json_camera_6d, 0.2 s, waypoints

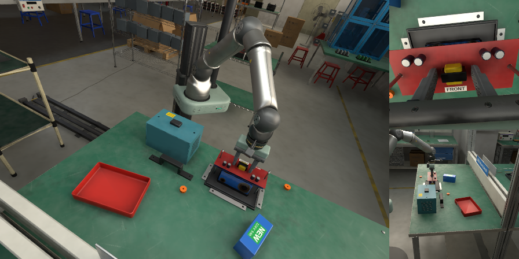R 186 139 728, -17 76 63, -88 -40 24, 55. Base. Camera 662, 17 -76 -63
{"arm": {"position": [0.186, 0.139, 0.728], "rotation": [-0.438, 0.512, -0.739, -0.882, -0.404, 0.243], "gripper": 0.055}, "base": [0.000, 0.000, 0.000]}

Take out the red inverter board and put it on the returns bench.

{"arm": {"position": [0.187, 0.140, 0.728], "rotation": [-0.438, 0.512, -0.739, -0.882, -0.403, 0.243], "gripper": 0.015}, "base": [0.000, 0.000, 0.000]}
